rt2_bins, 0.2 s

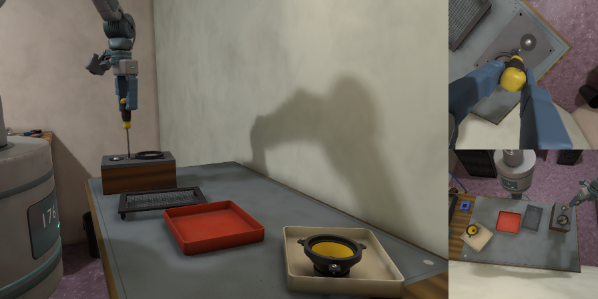R 263 536 1058, 0 0 -100, -57 82 0, 30. Base. Camera 365 -644 1140, 18 96 -19, 98 -19 -2

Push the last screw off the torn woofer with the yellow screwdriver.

0 128 128 128 128 128 128 255 128 128 128
